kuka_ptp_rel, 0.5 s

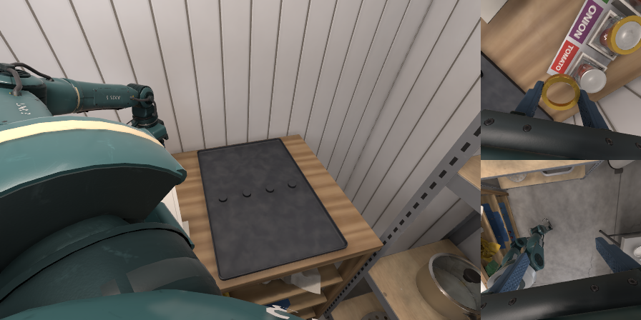R joints 77 140 -43 135 -54 108 -155, 113 -427 437, 0 0 -100, -34 -94 0, 110. L joints 85 99 -112 72 -80 65 163, 245 692 138, -1 0 -100, -23 97 0, 56. Torso joints 499. Base. Head 50 42. Camera 83 64 634, 48 57 -67, 77 -64 0

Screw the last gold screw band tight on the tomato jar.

R: PTP_REL {A1 0.05, A2 0.07, A3 -0.04, A4 0.01, A5 -0.01, A6 0.01, A7 -0.07}
L: PTP_REL {A1 -3.09, A2 -4.81, A3 -5.05, A4 -17.14, A5 12.88, A6 -2.21, A7 2.53}
L: GRIP(46.4)
